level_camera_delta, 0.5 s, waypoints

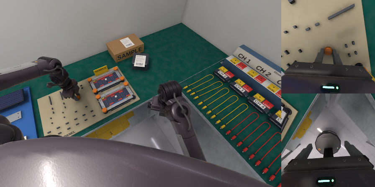R 104 578 236, 0 100 0, 98 0 -21, 110. L -409 694 400, 0 100 0, -4 0 100, 29. Camera 720, 0 85 52, 100 0 0

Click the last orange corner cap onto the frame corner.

R500500500 L512468501500500500494
